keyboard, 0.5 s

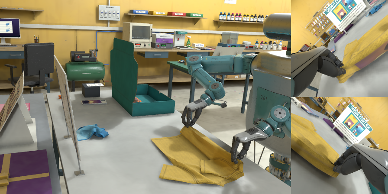R 231 493 1311, -25 96 -9, -90 -27 -33, 1, tips 15 34 125, 21 50 125, 5 50 126. L 359 492 970, -25 96 -9, 90 27 34, 0, tips 15 -36 125, 21 -51 126, 5 -52 126. Base. Camera 568, 1 27 96, 100 -5 0

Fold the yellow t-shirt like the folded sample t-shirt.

R> d23 f23 w9 l1 x1 L> d24 f24 w8 l1 x1
